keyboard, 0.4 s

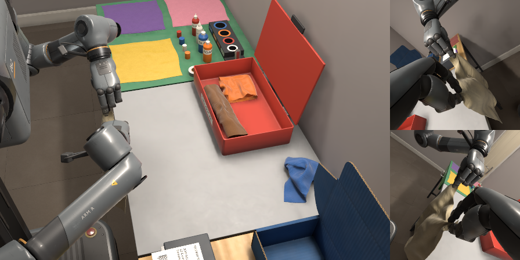R -195 783 680, -1 98 18, -7 -18 98, 0, tips 15 39 123, 24 54 125, 6 45 63, -14 43 56. L -236 785 836, 7 98 -16, -39 18 90, 0, tips 17 -39 122, 24 -54 123, 6 -45 63, -14 -43 56. Base. Camera 971, 0 72 69, 100 -1 0

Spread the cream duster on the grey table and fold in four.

R> f6 s1 k1 L> f6 i1
